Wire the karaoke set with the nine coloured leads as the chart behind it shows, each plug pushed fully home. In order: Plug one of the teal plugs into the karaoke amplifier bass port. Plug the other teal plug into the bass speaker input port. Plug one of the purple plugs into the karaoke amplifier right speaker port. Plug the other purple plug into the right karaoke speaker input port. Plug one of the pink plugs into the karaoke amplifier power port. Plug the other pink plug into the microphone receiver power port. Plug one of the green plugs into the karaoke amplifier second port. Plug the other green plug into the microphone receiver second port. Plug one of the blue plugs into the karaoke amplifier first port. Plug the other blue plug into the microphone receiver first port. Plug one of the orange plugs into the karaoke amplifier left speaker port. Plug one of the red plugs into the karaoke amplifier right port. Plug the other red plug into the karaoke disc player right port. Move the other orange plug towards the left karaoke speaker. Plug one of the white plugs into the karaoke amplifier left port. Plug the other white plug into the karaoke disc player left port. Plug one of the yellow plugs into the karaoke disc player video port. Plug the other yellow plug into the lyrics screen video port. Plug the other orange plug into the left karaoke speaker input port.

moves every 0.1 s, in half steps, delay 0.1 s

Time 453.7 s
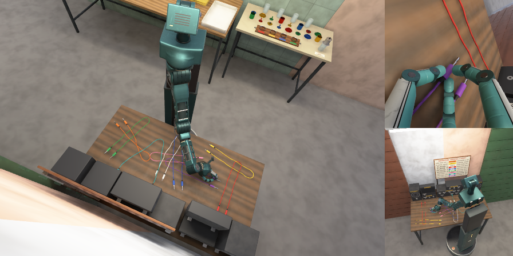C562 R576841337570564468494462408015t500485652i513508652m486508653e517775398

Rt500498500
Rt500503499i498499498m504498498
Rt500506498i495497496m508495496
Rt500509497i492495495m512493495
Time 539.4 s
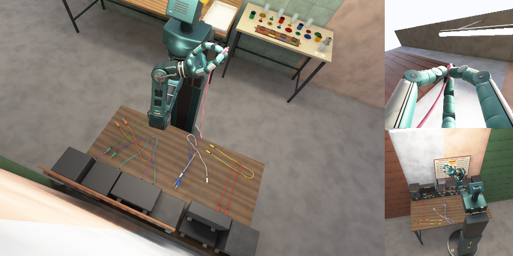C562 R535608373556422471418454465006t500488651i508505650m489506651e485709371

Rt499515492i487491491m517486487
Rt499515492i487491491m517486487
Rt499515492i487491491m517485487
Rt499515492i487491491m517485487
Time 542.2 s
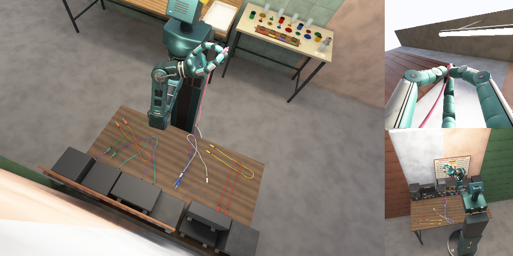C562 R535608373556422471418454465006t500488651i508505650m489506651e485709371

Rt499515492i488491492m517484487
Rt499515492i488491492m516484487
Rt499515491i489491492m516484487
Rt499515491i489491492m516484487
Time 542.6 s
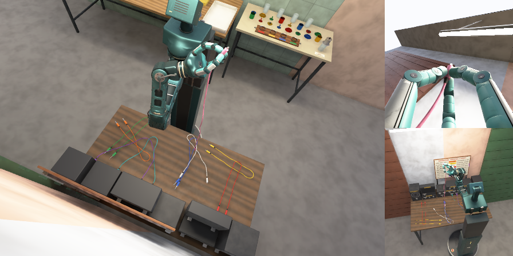C562 R535608373556422471418454465006t500488651i508505650m489506651e485709371

Rt499515491i489491492m516484487
Rt499515491i489491492m516484487
Ri489491492m516484487
Ri489491492m516484487
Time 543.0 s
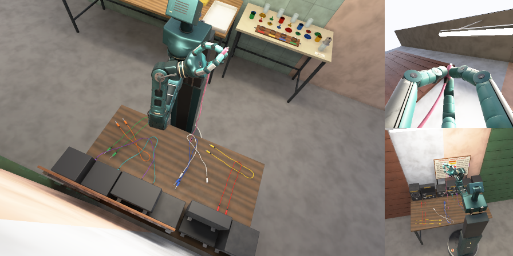C562 R535608373556422471418454465006t500488651i508505650m489506651e485709371

Ri489491492m516484487
Ri489491492m516484487
Ri489491492m516484487
Rt499515492i489491493m516484487
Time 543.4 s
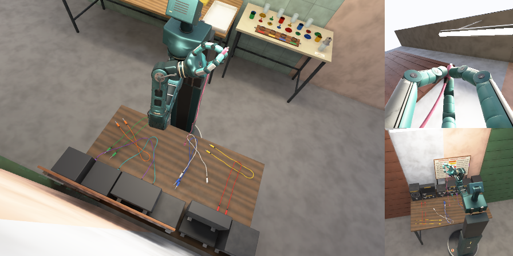C562 R535608373556422471418454465006t500488651i508505650m489506651e485709371

Rt499515492i489491493m516484487
Rt499515492i489491493m516484487
Rt499516491i489491492m516484487
Rt499516491i489491492m516484487
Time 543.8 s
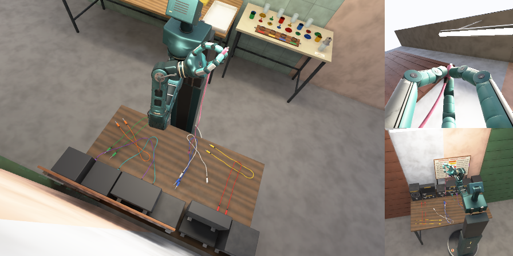C562 R535608373556422471418454465006t500488651i508505650m489506651e485709371

Rt499516491i489491492m516484487
Rt499516491i489491492m516484487
Rt499516491i489491492m516484487
Rt499516491i489491492m516484487
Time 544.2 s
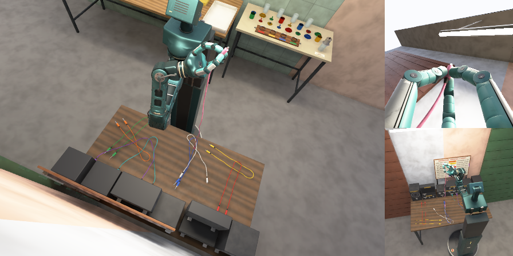C562 R535608373556422471418454465006t500488651i508505650m489506651e485709371

Rt499516491i489491492m516484487
Rt499516491i489491492m516484487
Rt499516491i489491493m516484487
Rt499516491i489491493m516484487
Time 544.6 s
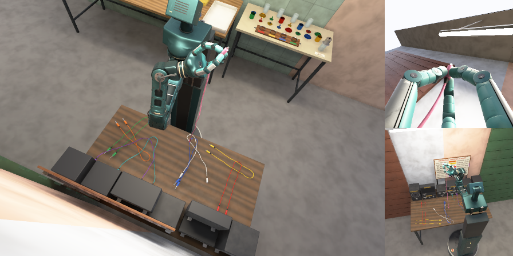C562 R535608373556422471418454465006t500488651i508505650m489506651e485709371

Rt499516491i489491493m516484487
Rt499516491i489491492m516484487
Rt499516491i489491492m516484487
Rt499516491i489491492m516484487
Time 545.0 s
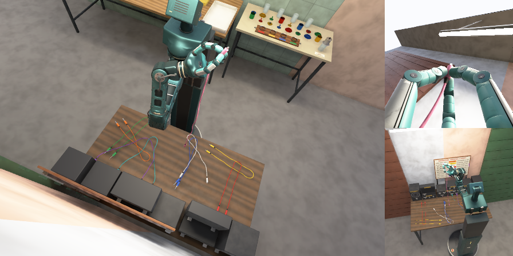C562 R535608373556422471418454465006t500488651i508505650m489506651e485709371

Rt499516491i489491493m516484487
Rt499516491i489491493m516484487
Rt499516491i489491493m516484487
Rt499516491i489490492m516484487
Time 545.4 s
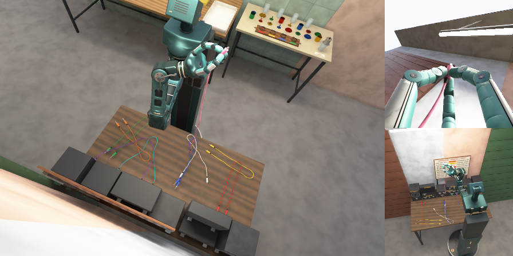C562 R535608373556422471418454465006t500488651i508505650m489506651e485709371

Rt499516491i489490492m516484487
Rt499516491i489490492m516484487
Rt499516491i489490492m516484487
Rt499516491i489490493m516484487
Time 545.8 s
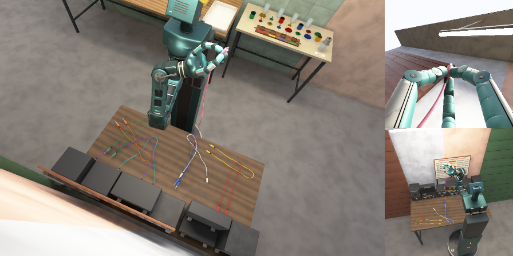C562 R535608373556422471418454465006t500488651i508505650m489506651e485709371

Rt499516491i489490493m516484487
Rt499516491i489490493m516484487
Rt499516491i489490492m516484487
Rt499516491i489490492m516484487
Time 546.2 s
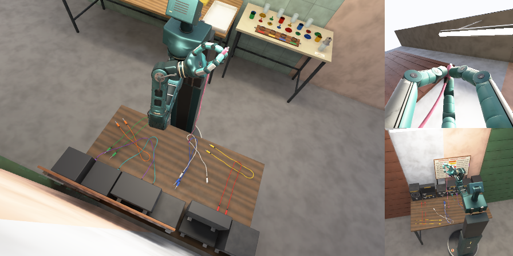C562 R535608373556422471418454465006t500488651i508505650m489506651e485709371

Rt499516491i489490492m516484487
Rt499516491i489490492m516483487
Rt499516491i490490492m516483487
Rt499516491i490490492m516483487
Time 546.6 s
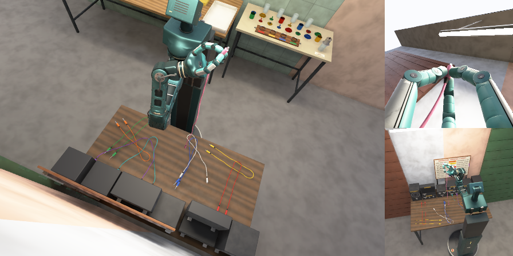C562 R535608373556422471418454465006t500488651i508505650m489506651e485709371

Rt499516491i490490492m516483487
Rt499516491i490490493m516483487
Rt499516491i490490493m516483487
Rt499516491i490490493m516483487
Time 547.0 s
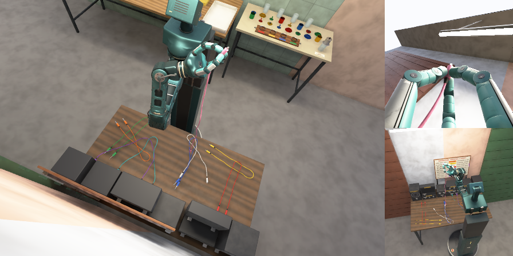C562 R535608373556422471418454465006t500488651i508505650m489506651e485709371

Rt499516491i490490493m516483487
Rt499516491i490490493m516483487
Rt499516491i490490493m516483487
Rt499516491i490490493m516483487
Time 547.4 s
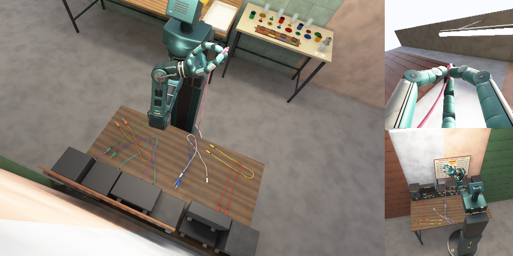C562 R535608373556422471418454465006t500488651i508505650m489506651e485709371

Rt499516491i490490493m516483487
Rt499516491i490490493m516483487
Rt499516491i490490493m516483487
Rt499516491i490490493m516483487
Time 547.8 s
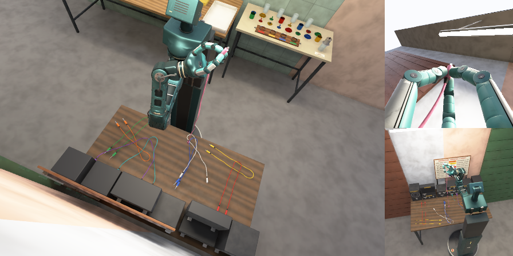C562 R535608373556422471418454465006t500488651i508505650m489506651e485709371

R494502502500502500500t499516491i490490493m516483487
R471506508503506501500t499516491i490490493m516483487
R442512517503512501500t499516491i490490493m516483487
R418516523504520500500t499516491i490490493m516483487
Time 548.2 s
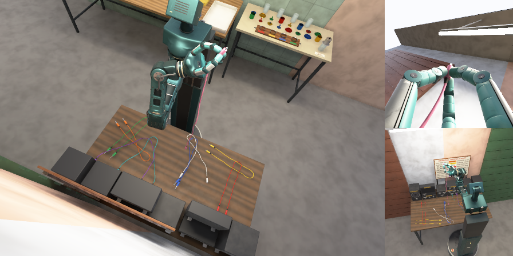C562 R533608374556423469418454466006t500488651i508505650m489506651e482710372

R408518525504526500500t499516491i490490493m515483487
R409518527506528499500t499516491i490490493m515483487
R413520525506528499500t499516491i490490493m515483487
R415520524506528499500t499517490i489489492m517482486
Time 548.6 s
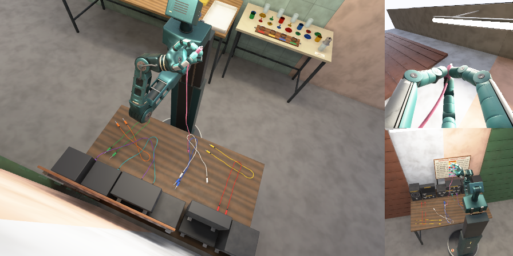C562 R512613379548425455412455481006t500488651i508505650m489506651e454712387

R414520522506530498500t499516491i490490493m515483487
R413520525506530498500t499516491i490490493m515483487
R410520524505528496500t499516491i490490493m515483487
R413520525505528496500i490490492m515483487
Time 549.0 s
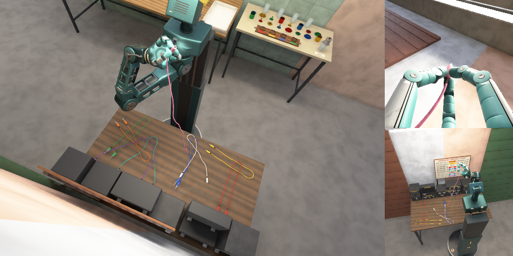C562 R495617383537426444410457497006t500488651i508505650m489506651e440714401

R415522524505528496500i490490492m515483487
R414522522504528494500t499517491i490490493m515483488
R414522522504528494500t499517491i490490493m515483487
R414522522504528494500t499516491i490490493m515483487
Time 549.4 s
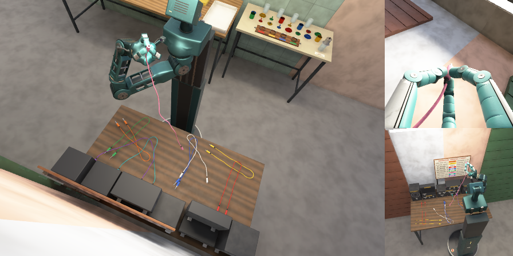C562 R475622388522427435410460514006t500488651i508505650m489506651e430720421

R413522520501530493500t499516490i490490492m515483487
R413524520501530493500t499516490i490490492m515483487
R413524520501530493500t499516490i490490492m515483487
R414524522499528494500t499516491i490490493m515483487
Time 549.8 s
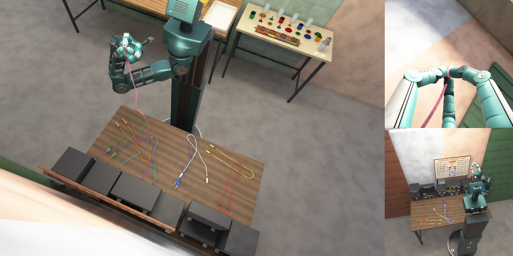C562 R456627392504428431413464533006t500488651i508505650m489506651e428727436

R416526522499528494500t499516491i490490493m515483487
R415528520499528492500t499516491i490490493m515483487
R415528520497530493500t499516491i490490493m515483487
R416530522498530494500t499516491i490490493m515483487
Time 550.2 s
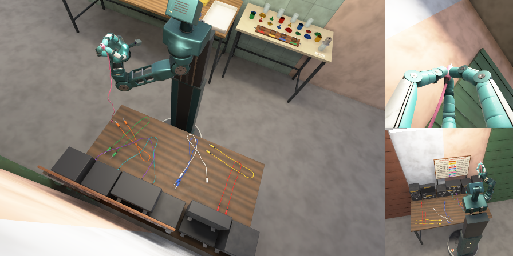C562 R436633397486428432420468551006t500488651i508505650m489506651e429735445

R416534522498528494500t499516491i490490493m515483487
R417536521495528493500t499516491i490490493m515483487
R420542517496526495500t499516491i490490493m515483487
R430550515498520496500t499517490i489489492m517482486
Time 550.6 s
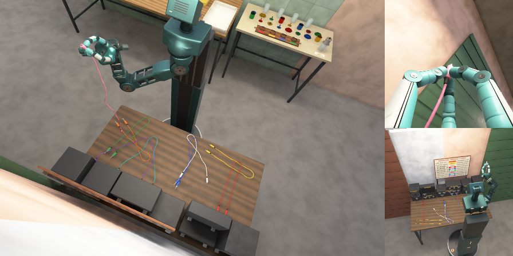C562 R417640402469427439432473568006t500488651i508505650m489506651e433742449

R448558512499512498500t499516491i490490493m515483487
R499558498504498505500t499516491i490490493m515483487
R549556483511486510500t499516491i490490493m515483487
R575552476511482515500t499518490i489489492m517482486
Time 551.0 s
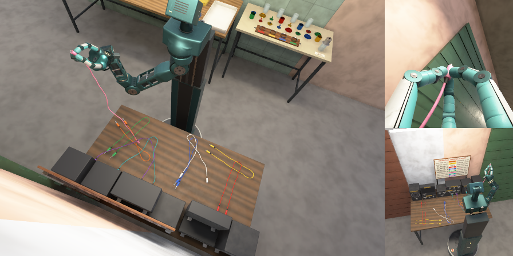C562 R408652404464427442437473573006t500488651i508505650m489506651e439751451

R577550475508480518500t499520489i486488490m519481484
R574552474504480518500t499522486i484486487m522480481
R570556476502480514500t499523486i482486486m523479480
R563564479502478504500t499522486i483486487m523479480
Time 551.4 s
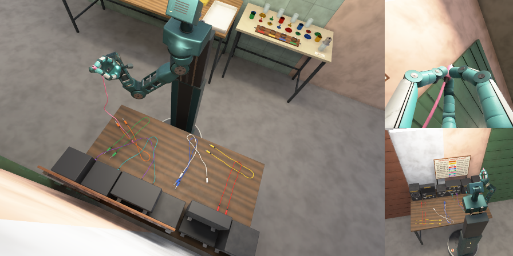C562 R424663399482427434432461562006t500488651i508505650m489506651e447760449

R557572482502476495500t499522486i483486487m523479480
R556576482502476488500t499522486i483486487m523479480
R554576483501476487500t499520488i485487489m520480482
R551576482499476487500t499518490i488489491m518481485
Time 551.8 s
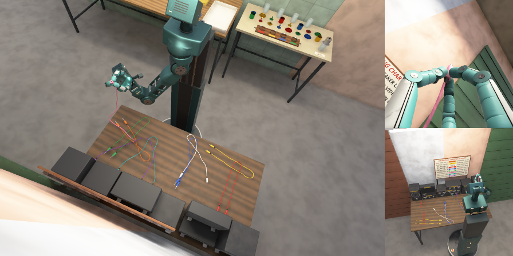C562 R439681394492428431420463548006t500488651i508505650m489506651e466774447

R551576482499476487500t499520487i485487489m520480482
R551576482499476487500t499519489i488489491m518481485
R551578482497476488500t499521487i485487489m520480482
R545582483500480489500t499523486i483486487m523479480
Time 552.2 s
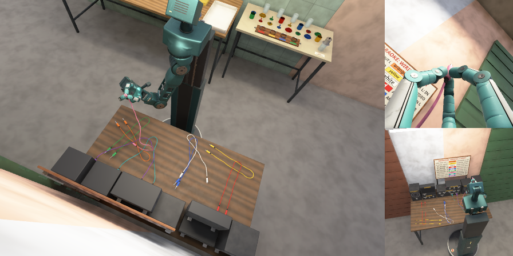C562 R449695391496428431411471535006t500488651i508505650m489506651e480780447

R536584487505486487500t499523486i483486487m523479480
R526588491512492482500t499522486i483486487m523479480
R519590494517496479500t499521487i483486487m523479480
R515590495518496477500t499521487i483486487m523479480
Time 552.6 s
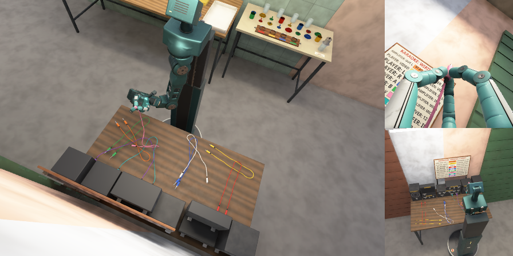C562 R458716387495431428405482524006t500489651i508505650m489506651e501784452

R515592494517496475500t499522486i483486487m523479480
R514592492516498476500t499520487i486488489m520480482
R515592494516498476500t499518489i488489491m518481484
R515592494515496474500t499516491i491491494m515482488
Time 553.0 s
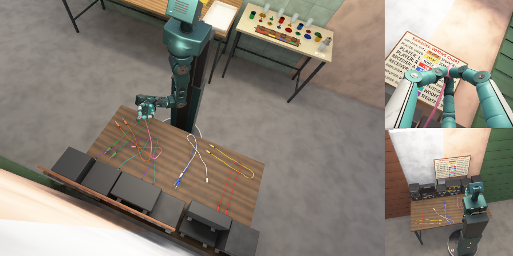C562 R461737386485442420402497521006t500489651i508505650m489506651e515784456

R515590494512496473500t499518489i490490492m516482486
R515584494509498476500t499517490i491490493m515482487
R512580493511500480500t499517490i491490493m515482487
R504582485516502491500t499517490i491490493m515482487
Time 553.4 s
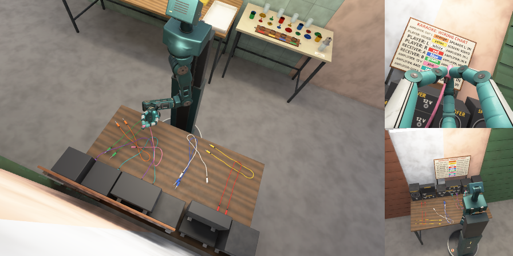C562 R464756385476453415403514519006t500488651i508505650m489506651e523782459

R496586476522504501500t499517490i491490493m515482487
R490578467529504507500t499518489i489490492m517482486
R490566463534506507500t499520488i487488490m519480484
R492556462536508508500t499522486i484487488m522479481
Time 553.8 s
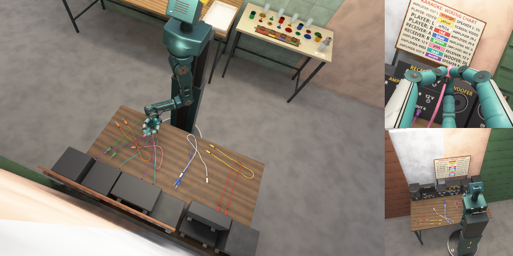C562 R463772380474465410403511523006t500488651i508505650m489506651e522783459

R492552462536508508500t499523485i483486486m523479479
R491550460534506509500t499522486i483486487m523479480
R491552458535506511500t499521487i483486487m523479480
R490552456535508511500t499521487i483486487m523479480
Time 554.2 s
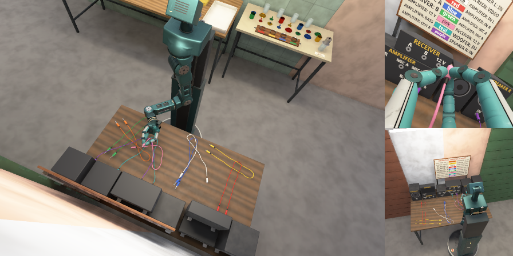C562 R461785371471487405405497530006t500489651i508505650m489506651e520783460

R490550456533508512500t499521486i483486487m523479480
R489552455533506512500t499522486i483486487m523479480
R488554453533506512500t499522486i483486487m523479480
R489554450533508512500t499521487i483486487m523479480
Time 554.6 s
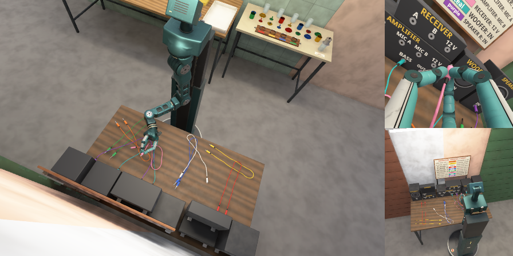C562 R458798360465511407408479532006t500489651i508505650m489506651e514784459

R488556447534508513500t499521487i483486487m523479480
R485560441532506514500t499521487i483487487m523479480
R481560436530506513500t499521487i483487488m523479480
R482552438524506511500t499521487i483487488m523479480
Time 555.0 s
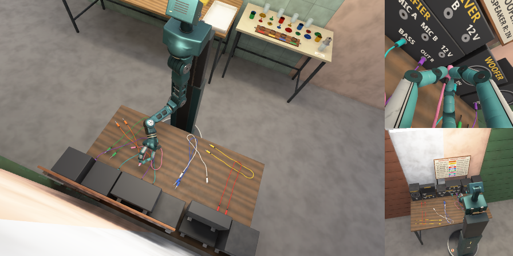C562 R455811348458528414413462530006t500489651i508505650m489506651e505784452

R483538446519504509500t499521486i483487487m523479479
R490520472t499521487i483486487m523478480
R497506493t499521487i483486487m523478480
Rt499518489i487488490m519480483
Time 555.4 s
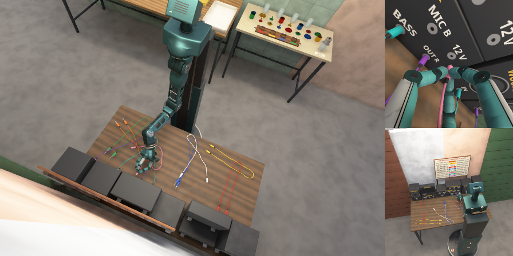C562 R452818339454535418416454528006t500489651i508505650m489506651e501784445

Rt499515491i492491493m515482487
R500498500t499516490i491491493m515482487
R496502491502500499500t499517490i491491493m515482487
R491508480503500501500t499517490i491491494m515482487
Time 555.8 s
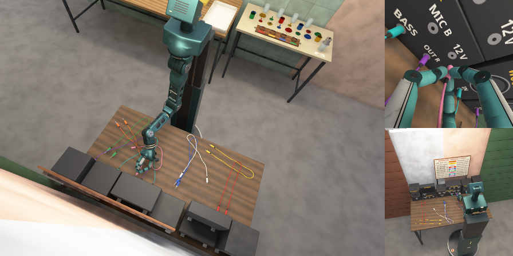C562 R452818339454535418416454528006t500488651i508505650m489506651e501784445

R492508477t499517490i491491493m515482487
Rt499517490i491491493m515482487
Rt499517490i491491493m515482487
Rt500514493i484491490m518489488
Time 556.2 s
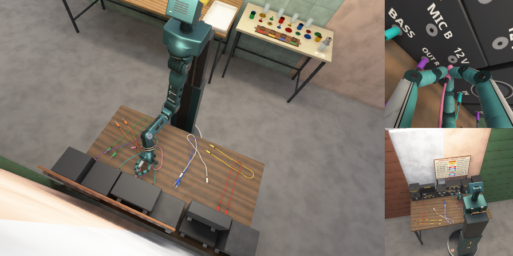C562 R451820335454536419416453527006t500488651i508505650m489506651e499783442

hold
R498500496498498501500
R495502489491492504500
R494500487489490505500
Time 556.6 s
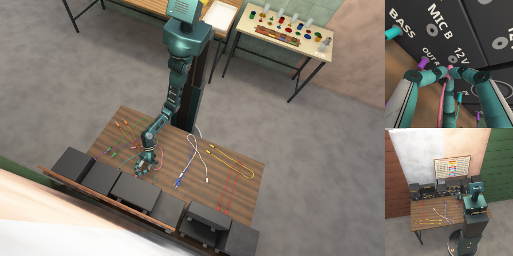C562 R451820335454535418416453527006t500488652i508505650m489506651e499783441

R496500491
R497498493
R497500493
R497500493
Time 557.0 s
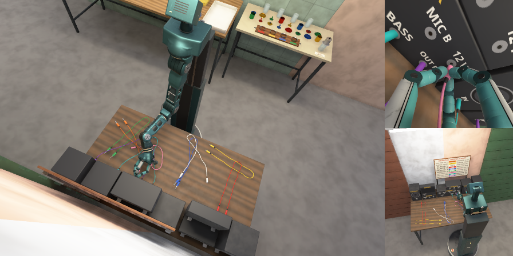C562 R450819333457530415416453525006t500488652i508504650m489506651e497782439

R496500491
R496500491t500517490i482490487m522488485
Rt500519489i480488485m524486483
Rt500521487i477487482m526485480
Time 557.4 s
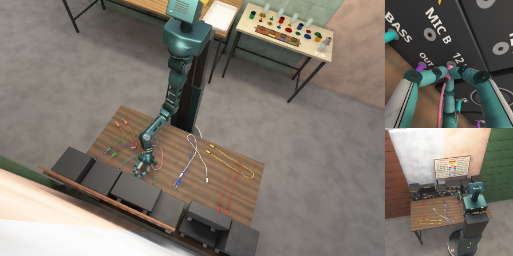C562 R450820332458530415416453525006t500488652i508504650m489506651e496782439

hold
hold
R495500489
R494500485
R491498484
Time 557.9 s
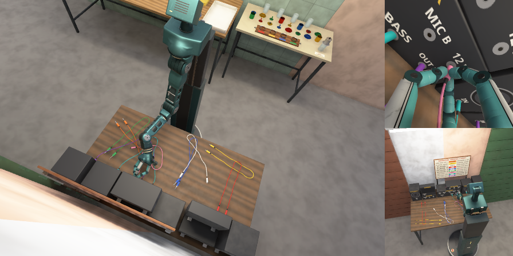C562 R449820332457530415416453525005t500488651i507504649m489506651e496782438

R490498482
R489500479
R488500477
hold
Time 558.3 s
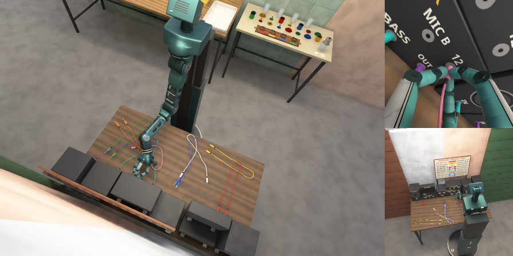C562 R449819330458530415416453525005t500488651i507504649m489506651e495782437

R491502484
hold
hold
R497502493i478487484m526485481
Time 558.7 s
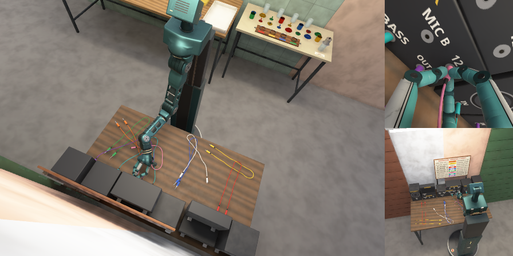C562 R449819330458530415416453525005t500488651i507504649m489506651e495782436

R499500503t500514492i485491490m519489488
R499500503t500501498i499499499m505497497
R501500502t500492501i509505503m494503501
R503492507t500491501i511506503m492504501
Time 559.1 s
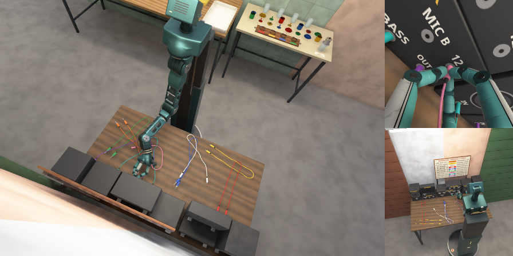C562 R449819330457530415416453525008t500486651i508505650m489507651e496782438

R506480515t500492502i511507503m492504502
R512466528t500497501i505503501m496502501
R515456539500502500500t500502500i499500500m501500500
R510462559502512499500t500504498i494496498m505497498
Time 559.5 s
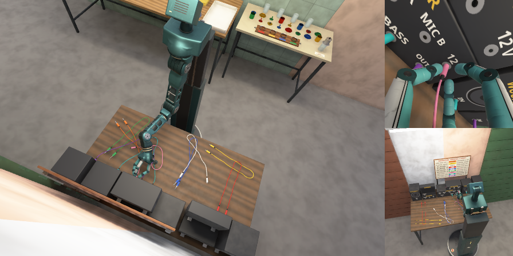C562 R451814335457530415416453525027t500478653i519511653m481511653e500783443

R501474572504524498500t500502500i498499500m502499500
R492490571506530498500t500503499i496498498m504498498
R485502561505534496500t500507497i492496496m508495496
R482510554505536496500t500500501i501501501m499500501
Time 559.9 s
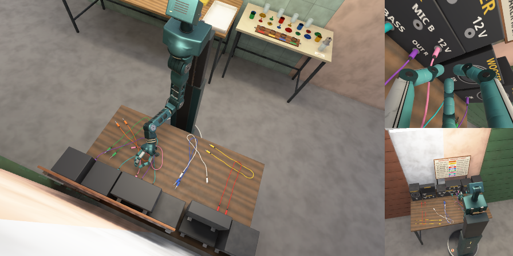C562 R450810348446533423419453536019t500482652i515509652m485509652e506784452

R479514551505536496500
R478514549505534496500t500496502
R478514549505534496500
R477516547505536496500
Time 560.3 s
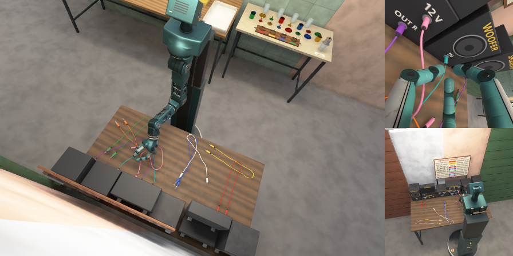C562 R445812360429538440430454554019t500482653i515509652m485509652e510784459

R477518547504536494500
R476518545502534495500
R475518543502534495500
R475520543503536492500
